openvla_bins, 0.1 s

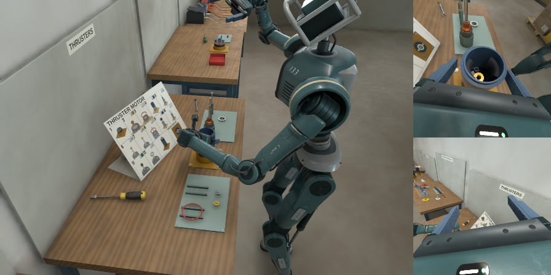R 52 -496 1217, -81 40 -43, -56 -76 33, 110. L -2 0 1438, 38 -1 93, 89 28 -36, 107. Base. Camera 990, 0 -80 -60

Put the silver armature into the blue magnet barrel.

125 135 135 130 133 121 255 125 124 120 128 128 128 247 128 128 128
